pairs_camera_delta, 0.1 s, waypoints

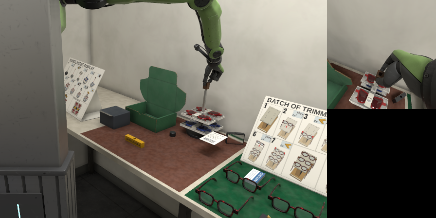R 210 -126 1296, -30 80 51, 67 -21 71, 9, tips 15 29 124, 15 62 125, 7 45 63, -10 42 56. Base. Camera 578, 7 -94 -34

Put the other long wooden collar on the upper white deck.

position x=+0 y=+7 z=+2 rotation rx=+0.1 ry=-0.1 rz=+0.0 grip=-9 thumb thumb_x=+2 thumb_y=+19 thumb_z=-6 index index_x=+3 index_y=-18 index_z=-6 middle middle_x=+0 middle_y=+0 middle_z=+0 ring ring_x=+0 ring_y=-1 ring_z=+0
